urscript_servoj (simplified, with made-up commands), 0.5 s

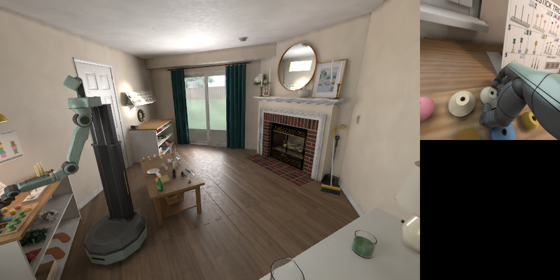R joints 31 19 70 -28 -58 75, 606 -385 12, 32 -1 -95, -2 -100 0, 28, tips 22 24 130, 22 89 131, 8 52 89, -13 48 80. Torso joints 685. Base. Camera 1353 1292 853, -94 -16 -29, -15 99 -4
servoj([0.5372, 0.3314, 1.2206, -0.4909, -1.0074, 1.3121])
rq_move(193)
set_thumb([0.022, 0.024, 0.130])
set_index([0.022, 0.089, 0.131])
set_middle([0.008, 0.052, 0.089])
set_ring([-0.013, 0.048, 0.080])
set_torso([0.685])
set_base([0.000, 0.000, 0.0000])

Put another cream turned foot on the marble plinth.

servoj([0.5375, 0.3285, 1.2476, -0.4838, -1.0291, 1.2985])
rq_move(199)
set_thumb([0.021, 0.025, 0.130])
set_index([0.022, 0.087, 0.131])
set_middle([0.008, 0.052, 0.084])
set_ring([-0.013, 0.050, 0.074])
